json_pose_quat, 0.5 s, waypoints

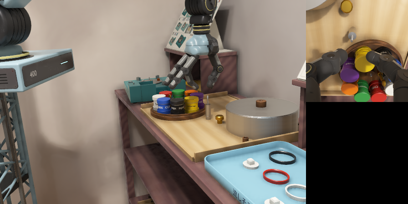R 642 258 143, -1 0 -100, -90 -44 1, 31, tips 0 -28 176, 30 125 157, 0 26 178, -30 125 157. Camera 700 -925 402, -20 95 -26, 98 18 -7
{"arm": {"position": [0.642, 0.258, 0.143], "rotation": [0.003, 0.848, -0.529, -0.006], "gripper": 0.031, "thumb": [0.000, -0.028, 0.176], "index": [0.030, 0.125, 0.157], "middle": [0.000, 0.026, 0.178], "ring": [-0.030, 0.125, 0.157]}}

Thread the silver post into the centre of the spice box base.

{"arm": {"position": [0.658, 0.250, 0.130], "rotation": [0.001, 0.848, -0.530, -0.002], "thumb": [0.000, -0.029, 0.176], "index": [0.030, 0.124, 0.157], "ring": [-0.030, 0.124, 0.157]}}
